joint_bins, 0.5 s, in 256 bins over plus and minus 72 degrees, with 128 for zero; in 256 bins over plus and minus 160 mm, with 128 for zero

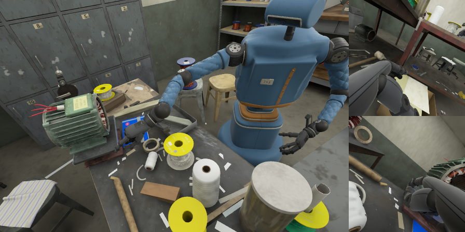R joints 82 63 -60 61 19 -54 69, 707 -721 803, 28 -38 -88, 52 -71 47, 0, tips 36 77 94, 30 112 120, 6 40 65, -13 38 60. L joints 4 34 -33 110 75 -25 12, 386 52 546, -19 -86 -48, -98 20 4, 96, tips 17 13 122, 29 -106 123, 6 -107 125, -18 -107 121. Torso joints 146. Camera 1133 -390 1369, -74 -19 -64, -17 98 -10

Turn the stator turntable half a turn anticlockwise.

111 157 129 164 136 133 138 0 128 128 128 128 127 129 128 128 128 128 128 128 128 128 128 128 128 128 128 255 128 128 128 128 128 128 128 128 128 128 128 128 128
